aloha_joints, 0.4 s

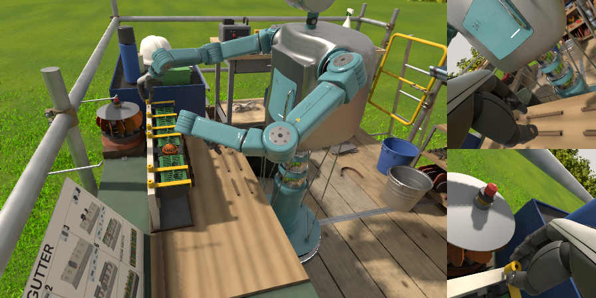R joints 78 21 -66 65 28 -96 82, 655 -247 963, 0 -3 -100, 66 -75 2, 9, tips 15 32 124, 24 57 126, 7 56 125. L joints 63 26 -61 74 110 -104 -98, 402 116 906, -22 -15 -96, 80 54 -27, 11, tips 15 -29 124, 15 -65 125, 6 -44 74. Torso joints 313. Base. Camera 623 889 1456, -23 -79 -57, -97 26 4
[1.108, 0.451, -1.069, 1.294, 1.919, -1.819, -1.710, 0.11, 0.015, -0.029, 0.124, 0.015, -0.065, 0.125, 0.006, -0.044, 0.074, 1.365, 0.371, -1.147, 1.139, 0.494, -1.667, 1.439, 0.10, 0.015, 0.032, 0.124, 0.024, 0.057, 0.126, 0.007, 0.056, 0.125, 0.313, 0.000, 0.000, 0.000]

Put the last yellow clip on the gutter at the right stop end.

[1.108, 0.451, -1.069, 1.294, 1.919, -1.820, -1.711, 0.11, 0.016, -0.028, 0.124, 0.016, -0.066, 0.125, 0.006, -0.044, 0.074, 1.343, 0.375, -1.137, 1.140, 0.489, -1.647, 1.463, 0.00, 0.018, 0.044, 0.121, 0.022, 0.047, 0.122, 0.007, 0.055, 0.124, 0.313, 0.000, 0.000, 0.000]
